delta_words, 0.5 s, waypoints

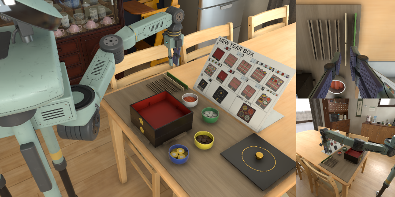R 110 666 1199, 0 100 -1, 84 0 54, 18. Base. Camera 1523, -2 60 80, 100 3 0

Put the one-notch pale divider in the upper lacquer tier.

R down 109 away 1 tipaway 0
